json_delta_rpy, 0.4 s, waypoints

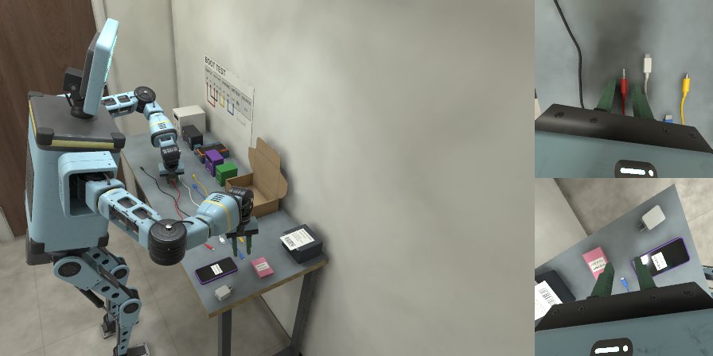R 421 -501 966, -7 -26 -96, -96 27 0, 36. L 394 147 865, 9 33 -94, 97 -25 1, 29. Base. Camera -29 -1261 1907, 47 67 -57, 85 -53 7

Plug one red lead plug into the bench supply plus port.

{"right": {"position": {"x": 0.0, "y": 0.0, "z": -0.1}, "rotation": {"roll": -0.1, "pitch": -0.1, "yaw": 0.0}}, "left": {"position": {"x": -0.1, "y": 0.0, "z": 0.0}, "rotation": {"roll": 0.0, "pitch": -0.1, "yaw": 0.0}, "grip": 0.00}, "base": {"forward": 0.0, "left": 0.1, "turn_left": 0.0}}
